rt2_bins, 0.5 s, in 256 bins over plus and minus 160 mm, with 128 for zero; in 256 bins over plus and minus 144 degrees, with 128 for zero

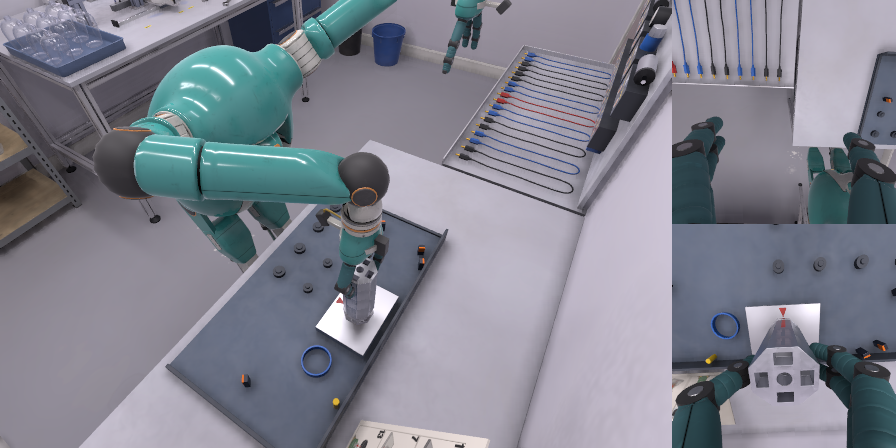R 567 -239 153, 1 0 -100, -2 100 0, 52, tips 0 -34 145, 12 35 147, -12 35 146. L 485 348 301, 0 0 -100, 0 -100 0, 126, tips 0 75 145, 12 -74 147, -12 -74 147. Base. Camera 748 -564 728, -38 54 -76, 83 55 -2

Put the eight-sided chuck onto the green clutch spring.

0 128 128 117 128 128 128 180 128 128 128 128 128 128 128 128 128 128 128 128 128 128 128 0 128 128 128 128 128 128 128 128 128 128 128 128
